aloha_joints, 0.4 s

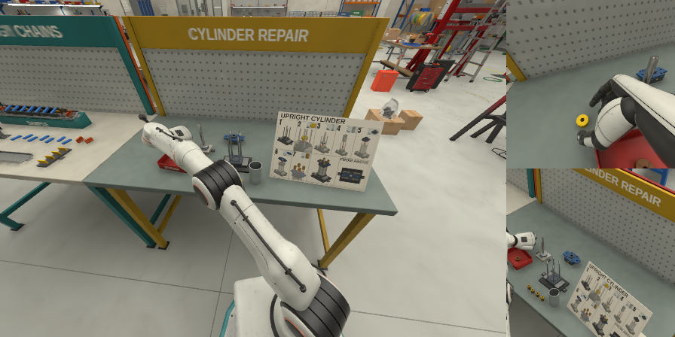R joints -37 56 45 -64 57 109, 869 449 44, 49 42 -76, 64 -77 0, 45, tips 21 21 176, 21 112 178, 9 62 105, -14 57 94, -30 55 85. Torso joints 378. Base. Camera 24 146 589, 72 -11 -69, -16 -99 0
[-0.637, 0.977, 0.785, -1.117, 0.995, 1.899, 0.33, 0.021, 0.021, 0.176, 0.021, 0.112, 0.178, 0.009, 0.062, 0.105, -0.014, 0.057, 0.094, -0.030, 0.055, 0.085, 0.378, 0.000, 0.000, 0.000]

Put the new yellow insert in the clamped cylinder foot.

[-0.637, 1.011, 0.742, -1.115, 1.002, 1.890, 0.29, 0.021, 0.028, 0.176, 0.021, 0.106, 0.178, 0.009, 0.062, 0.105, -0.014, 0.058, 0.093, -0.030, 0.056, 0.084, 0.378, 0.000, 0.000, 0.000]
